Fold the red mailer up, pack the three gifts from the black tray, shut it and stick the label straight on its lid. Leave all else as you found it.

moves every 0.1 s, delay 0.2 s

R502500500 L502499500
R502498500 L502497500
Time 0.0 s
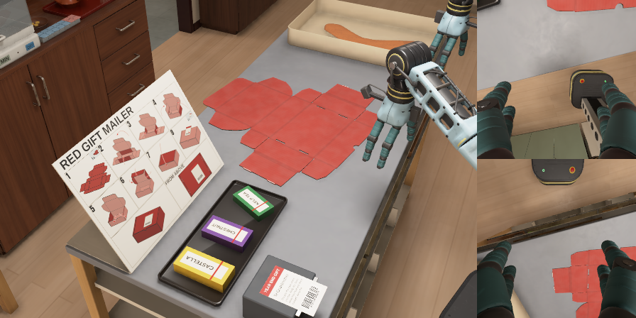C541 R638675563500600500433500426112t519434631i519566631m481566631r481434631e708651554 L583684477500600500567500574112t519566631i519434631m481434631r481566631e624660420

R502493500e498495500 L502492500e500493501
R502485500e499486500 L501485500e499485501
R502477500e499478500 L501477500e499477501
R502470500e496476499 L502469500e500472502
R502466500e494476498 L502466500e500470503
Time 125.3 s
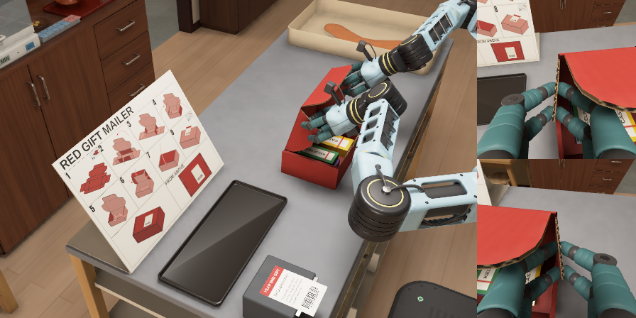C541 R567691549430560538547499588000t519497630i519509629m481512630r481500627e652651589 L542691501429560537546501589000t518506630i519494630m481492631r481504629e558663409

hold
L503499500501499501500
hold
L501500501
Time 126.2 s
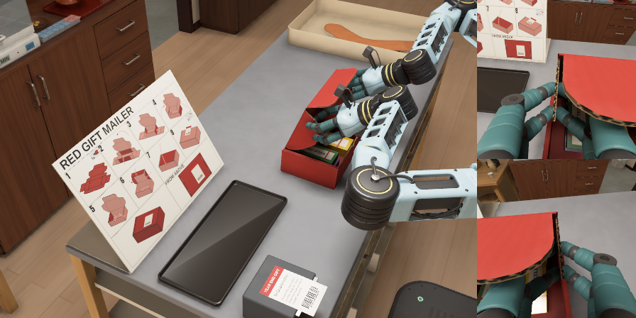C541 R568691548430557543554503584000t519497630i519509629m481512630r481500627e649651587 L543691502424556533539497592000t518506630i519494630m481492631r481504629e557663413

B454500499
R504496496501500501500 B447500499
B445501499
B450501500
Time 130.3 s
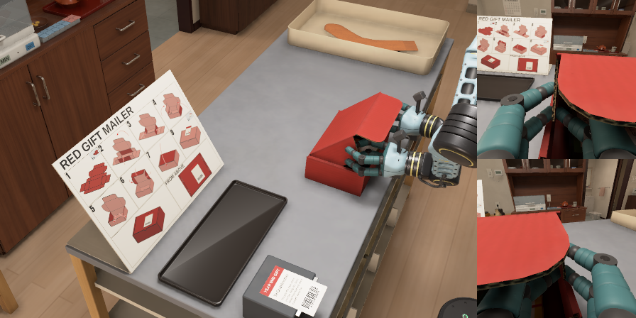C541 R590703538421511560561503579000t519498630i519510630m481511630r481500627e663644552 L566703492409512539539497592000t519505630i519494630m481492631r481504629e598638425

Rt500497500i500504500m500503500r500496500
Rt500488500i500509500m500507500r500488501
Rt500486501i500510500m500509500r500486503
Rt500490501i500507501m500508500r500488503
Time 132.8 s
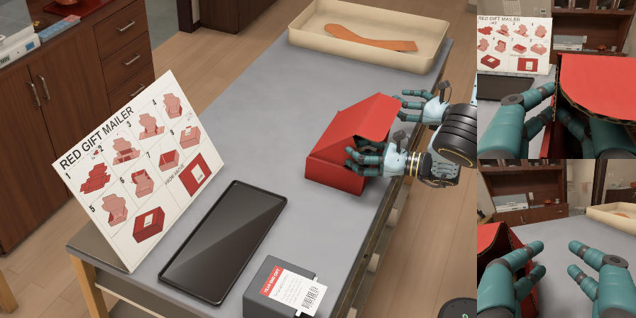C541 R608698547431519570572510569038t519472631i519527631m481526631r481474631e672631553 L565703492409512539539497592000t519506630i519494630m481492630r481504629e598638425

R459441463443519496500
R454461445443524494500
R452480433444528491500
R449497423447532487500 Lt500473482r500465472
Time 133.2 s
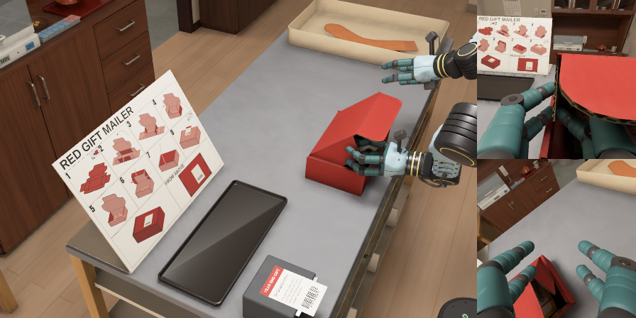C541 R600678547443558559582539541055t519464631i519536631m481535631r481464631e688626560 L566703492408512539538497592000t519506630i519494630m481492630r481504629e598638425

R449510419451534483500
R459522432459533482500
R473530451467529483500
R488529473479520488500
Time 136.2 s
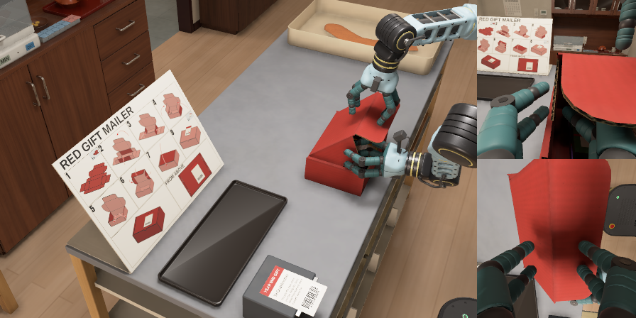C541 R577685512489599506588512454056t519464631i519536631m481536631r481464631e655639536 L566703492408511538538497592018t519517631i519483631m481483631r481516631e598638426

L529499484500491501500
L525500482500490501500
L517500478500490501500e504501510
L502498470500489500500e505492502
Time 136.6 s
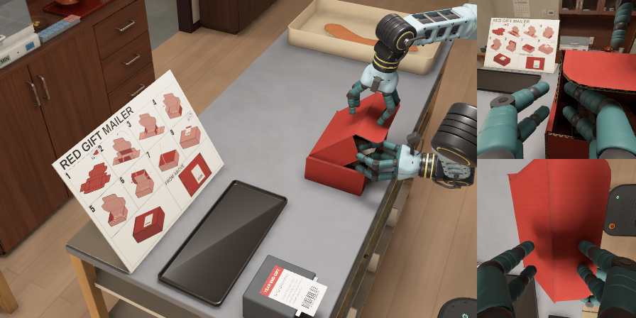C541 R577685512489599506588512454056t519464631i519536631m481536631r481464631e655639536 L573703488406511531531497595018t519517631i519483631m481483631r481517631e599639427

Rm500500499 L487495463500490498500e502485485
L472489464500498488500e497474444
L463484470500508477500e499469404
L466484481501515469500e502481382
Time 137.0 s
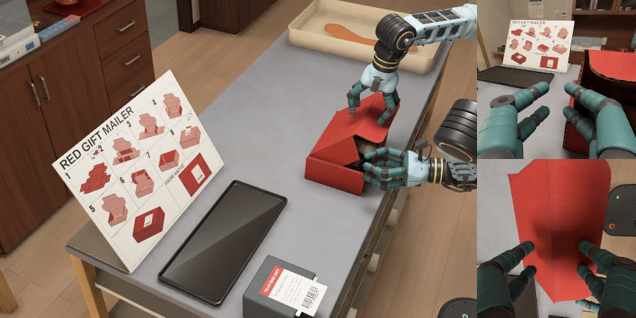C541 R577685512489599506588512454056t519464631i519536631m481537631r481464631e655639536 L573702478403512521521496598018t519517631i519483631m481483631r481517631e600637428

L475486492502519465500e506503382
Rm500500501 L481488499502521464500e509522396
L483489504503521463500e510530418
L483494511503523460500e505531448
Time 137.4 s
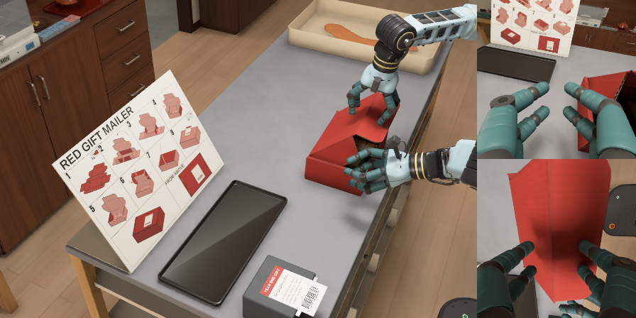C541 R577685512489599506588512455056t519464631i519536631m481537631r481464631e655639536 L562699472419547536533486593018t519517631i519483631m481483631r481517631e600632388

L483501519503524456500e495532478
L484508527503525452500e483536506
L487517532502526447500e473541533
Rm500499500 L494523534501526446500
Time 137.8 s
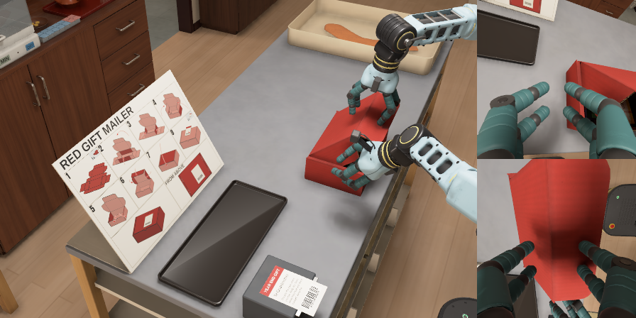C541 R577685512489599506588512454056t519464631i519536631m481536631r481464631e655639536 L558701475453574548542471586018t519517631i519483631m481483631r481517631e601640376

L503525532501524451500
R502504501 L509524527502519462500
R503514500500499501500 L509521517503511477500
R503523500501498503500 L507519509502505489500
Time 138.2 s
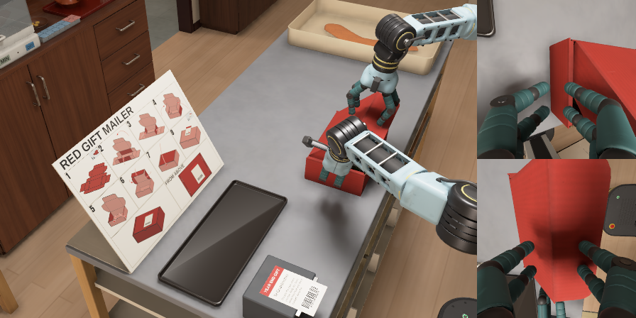C541 R577685512489599506588512454056t519464631i519536631m481537631r481464631e655639536 L556709484511585552540449576018t519517631i519483631m481483631r481517631e592652390

R503527500502499504500 L504516503
R501527501503499505500 L503511501
R498526502503500507500 L502510501t500498500i500503499m500504499r500496499
R496524504504500508500e503502507 Lt500494498i500508497m500509497r500490497
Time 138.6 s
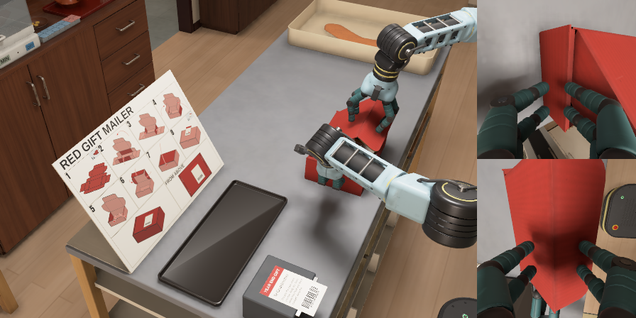C541 R578692512486599508588516456056t519464631i519537631m481536631r481464631e656640539 L557713487527580553537441571019t519519631i519483631m481483631r481519631e590659399

R495521504505500510500i500499500m500499500
R494518505505500509500i500498500 Lm500505498
R494516504504500507500 Lt500495499r500491498
R495515504i500497500m500497500 Li500501500
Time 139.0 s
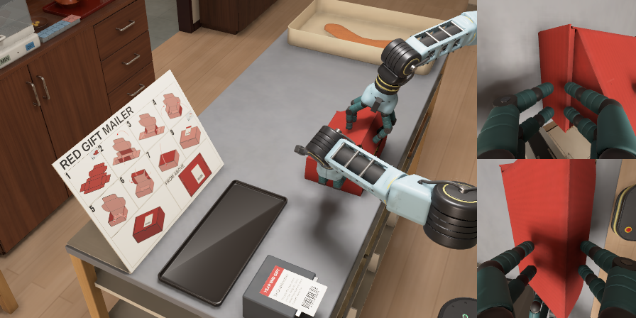C541 R577698512478597512587525457058t519464631i519538631m481538631r481464631e656641541 L558713487527580554537440571012t519517630i519489628m481490629r481518630e590659399

R497514503i500496500m500496500
R500513502499500500500
R502510500498500498500i500495500m500495500
R503509499498500496500
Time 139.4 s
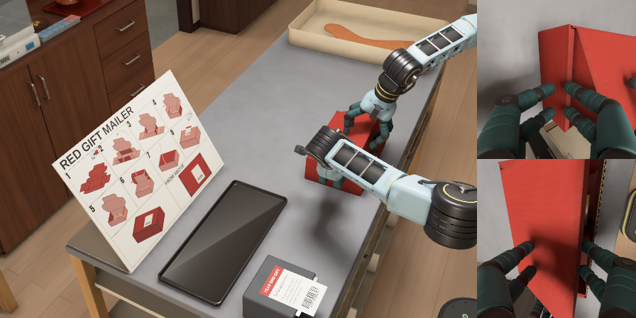C541 R576703513474596514585529457058t519464631i519538631m481538631r481464631e657642542 L558713487527580554537440571010t519517630i519491628m481491628r481518630e590660399

R505509498497500494500i500495500m500495500
R505509498497500493500i500496500m500496500r500502501
Rt500506499i500491499m500491499r500510499
Rt500508499r500511499
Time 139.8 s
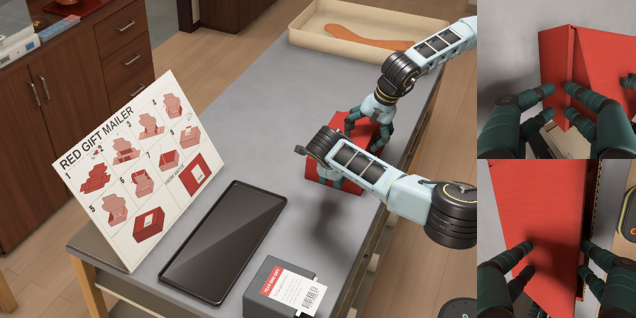C541 R577705512477597512586525457059t519462631i519537631m481537631r481462631e656643542 L558713487527580554537440571010t519517630i519491628m481491628r481518630e590660399

hold
Rt500506500
Rr500509500
hold
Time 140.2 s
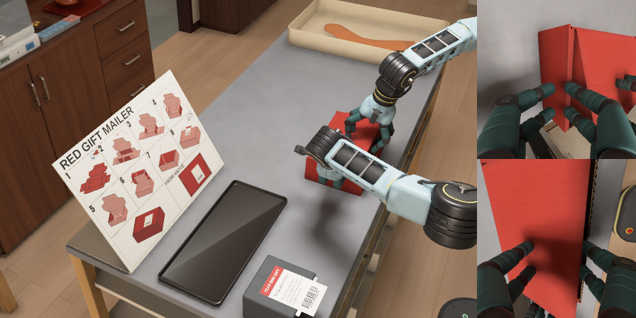C541 R577706512480597511587523456056t519463630i519536631m481536631r481463630e656644542 L558713487527580554537440571010t519517630i519491628m481491628r481518630e590659399

L500500501500500500500
hold
hold
R501502500499500498500
hold
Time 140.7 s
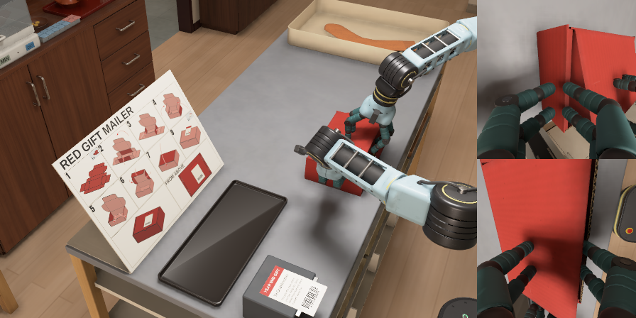C541 R577706512480597511587523456056t519464631i519536631m481536631r481464631e656644542 L558713488528579554537439570008t519515630i519491628m481491628r481515630e590660399

L501500500500500500500
hold
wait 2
L501500500500500500500
hold
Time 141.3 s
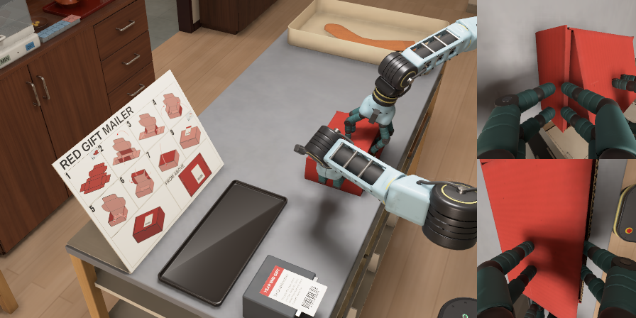C541 R577706512480597510587522456055t519464631i519536631m481536631r481464631e656644542 L558713488528579555536438570006t519513629i519491628m481491628r481513629e590660398

Lr500496499
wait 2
R505501498498500497500 Lt500501500i500498500m500499500r500498499
R511501495497499494500t500504500i500494500m500494500r500506500 Lt500505501i500493502m500493502r500503501
R514503493496499491500t500503500i500496500m500497500r500505500 Lt500509502i500488503m500488503r500509502
R515506493495500490500t500502500i500498500m500498500r500504500 Lt500509502i500488503m500487503r500510502
R512509495495500490500t500503500i500498500m500498500r500505500 L500495497497500502500m500491501r500508501
R508510496495500491500t500501500r500503500 L498489490496500502500
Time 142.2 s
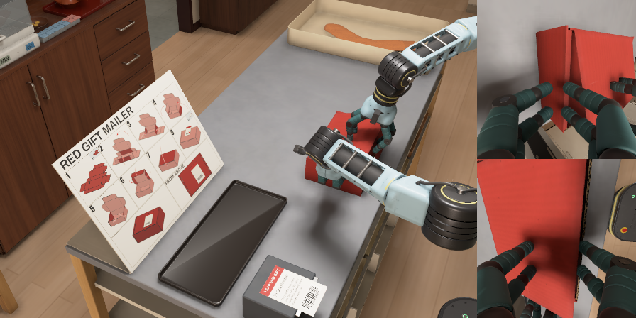C541 R579706511484598508588518456054t519464631i519535631m481534631r481464631e656644542 L557713488529579555536438570016t519517630i519485630m481486630r481515630e590660398

R506511497496500493500i500501500m500501500r500502500 L494481481t500502500i500498500
R504510498 L489473472
R503508499 L484470462506497500500
Rr500501500 L481470453517492500500
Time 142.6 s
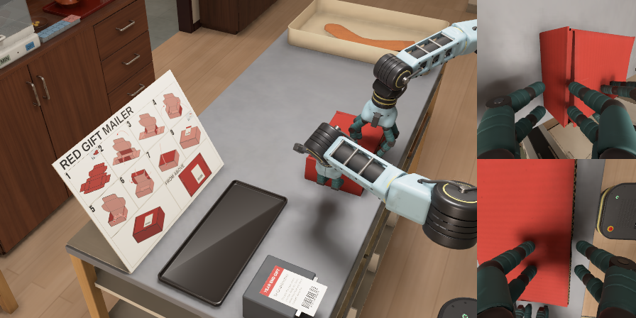C541 R582710510494600503589507456052t519465631i519533631m481533631r481464631e654647541 L556710484527581552537441572030t519523631i519477631m481477631r481523631e590657396

Ri500501500 L481473445526487500500
L481475439531483501500
Rm500501500 L482477435532479503500
L484479432531476504500
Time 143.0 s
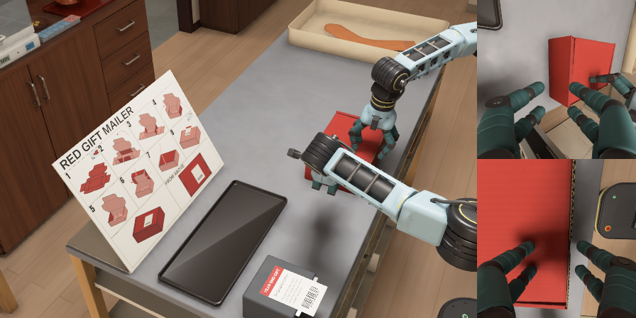C541 R582711510495600503589506455052t519465631i519534631m481534631r481464631e654648541 L550700470521570568531429563030t519523631i519477631m481477631r481523631e596660376

Rt500499500 L486482429529472504500
L488486426528469505500
L491491422525466504500
Re498502498 L495498419522464504500e569504454
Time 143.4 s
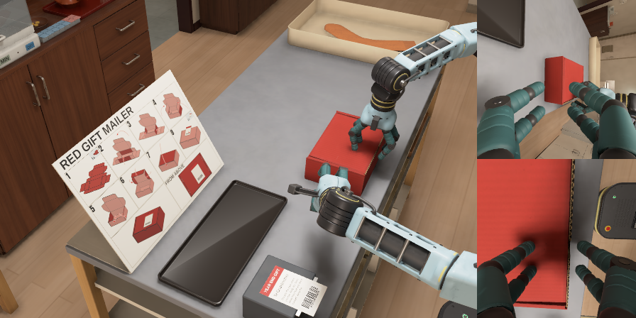C541 R582711509495600503589506455053t519465631i519534631m481534631r481464631e654648541 L544693449497543590521412543030t519523631i519477631m481477631r481523631e612666354

L500506417519462502500e573505462
L505514416517460501500
L512523416515459498500
L519530417513459496500
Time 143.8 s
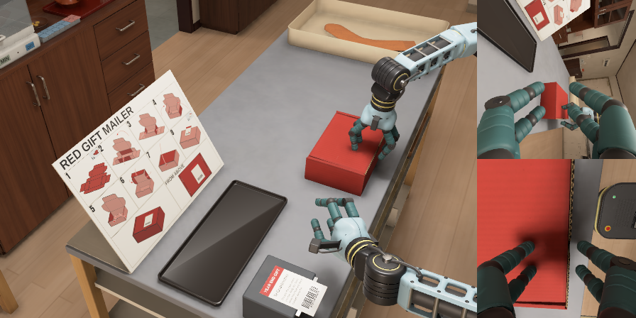C541 R582711509495600503589506455053t519465631i519534631m481534631r481464631e654648541 L541691426464522591513405528030t519523631i519477631m481477631r481523631e629666343

L528537422511460493500
L535543428510461490500
L522540451508469490500
L495532482505481493500
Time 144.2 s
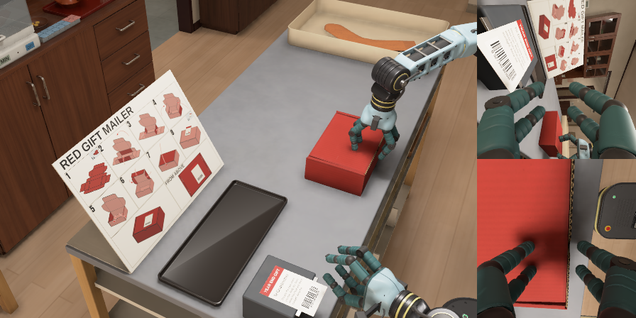C541 R582711509495600503589506455053t519465631i519534631m481534631r481464631e654648541 L547701396424511564498401515030t519523631i519477631m481477631r481523631e662676337

L479520504
hold
L490504505
hold
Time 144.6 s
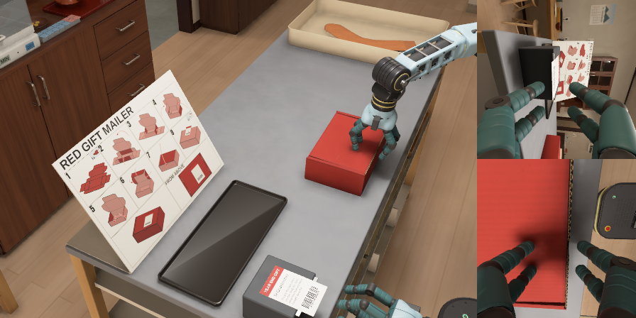C541 R582711509495600503589506455053t519465631i519534631m481534631r481465631e654648541 L546711388413514547488401507030t519523631i519477631m481477631r481523631e664685340

hold
hold
R501499500t500502500i500499500m500499500r500502500 L499499502t500499500i500502500r500499500
R501488501500499500500t500506500i500494500m500494500r500507500 L492501506500499500500t500495500i500505500m500504500r500495500
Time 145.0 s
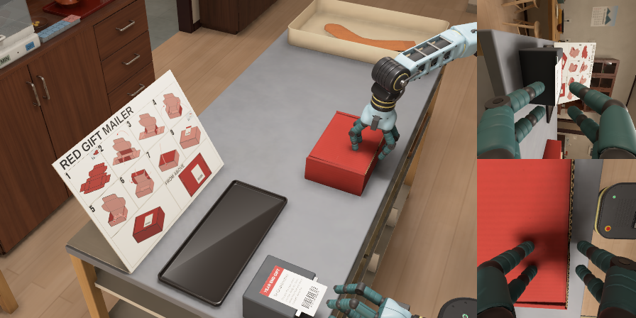C541 R582711509495600503589506455054t519464631i519534631m481534631r481465631e654648541 L544712389413514547488401507030t519523631i519477631m481477631r481523631e663686340

R502477504499496500500t500510499i500487498m500487498r500514498 L483502510i500505500
R502472516496487503500t500514497i500480495m500480495r500521495 L478503513t500495500i500505500m500504500r500495500
R503475530492476506500t500514497i500480495m500480495r500521495 L478502513t500495500i500505500m500504500r500495500
R503483535491472508500t500506502i500495502m500495502r500504502 L484501510t500495500i500505500m500504500r500495500
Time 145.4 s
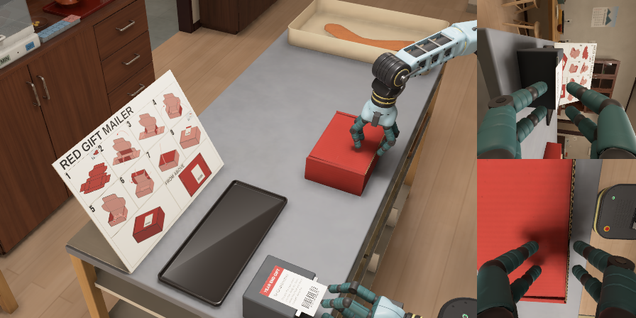C541 R582706511494600501591506459033t519474630i519523629m481523629r481477629e655646542 L540713391412514546488401507021t519519631i519482631m481480631r481519631e659688340

R503490527494479506500t500505502i500503503m500499503 L492500506t500495500i500505500m500504500r500495500
Rt500501500i500499501m500499501r500500501 Lt500495500i500505500m500504500r500495500
Rt500504500i500498501m500498501r500502501 Lt500495500i500505500m500504500r500495500
Rt500503501 Lt500495500i500505500m500504500r500495500
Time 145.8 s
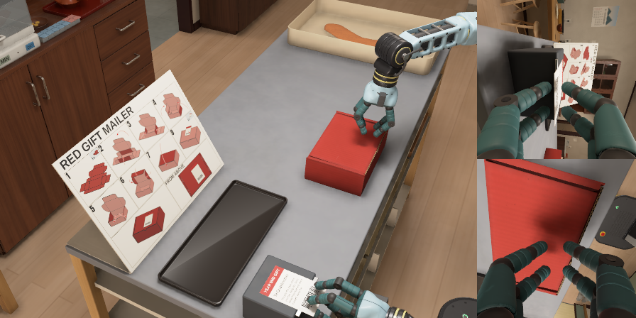C541 R582702519489599492598510481019t519482631i519517630m481516630r481483630e660647550 L536713394412514546488401507010t519513631i519487631m481484631r481514631e654690341

Rt500502501 Lt500495500i500505500m500504500r500495500
Ri500497499m500497499r500503499 Lt500495500i500505500m500504500r500495500
R502499505499497501500t500501500i500499500m500499500r500501500 Lt500499500i500504500m500504500r500495500
R503496515496489504500t500506498i500492497m500492497r500508497 L502499501t500501500i500501500m500504501r500499500
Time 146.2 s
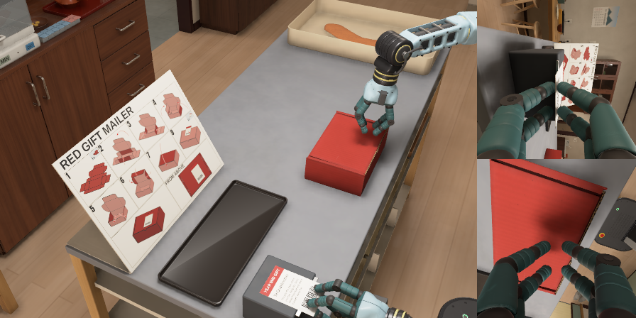C541 R582702519488599491598510483013t519485631i519514631m481514631r481486631e661647551 L535713393412514546487401507000t519508631i519492631m481488631r481508631e654690341

R504494527494479509500t500501500i500501501m500501501r500499501 L502499501m500504500
R504492538493469514500 L502498502m500505500
R502492542493463519500 Lt500494498i500508497m500505498r500492497
R499492540492459521500 Lt500489496i500515493m500511494r500484493
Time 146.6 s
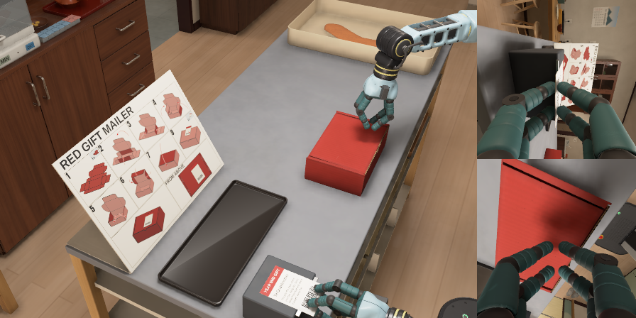C541 R583700526483597484599517501009t519487630i519512630m481512630r481488630e666649557 L536713393412514546487401507000t519508632i519493632m481493631r481508632e654690341

R496494535493458522500 Lt500486493i500521488m500517489r500478488
R492496530494458524500 Lm500517490
R490497526495459527500 L502498501r500480489
R489498523496461530500 L502492500i500520489
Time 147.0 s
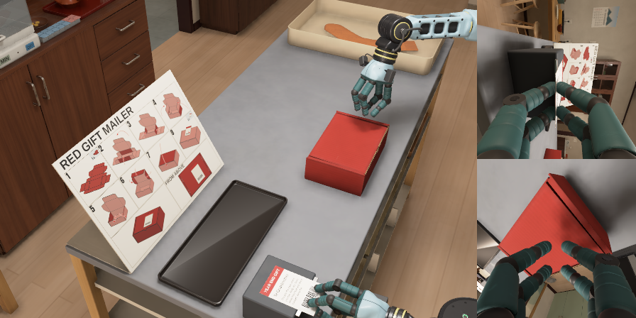C541 R581698536474591468586537536011t519486631i519514631m481514631r481486631e671654563 L536713394412514546487401507000t519506631i519494631m481494630r481506631e654690341

R490498520497465529500 L503484500
R494499513499476521500 L504470499
R498499507 L505459499500500499500
L503454500498499496500
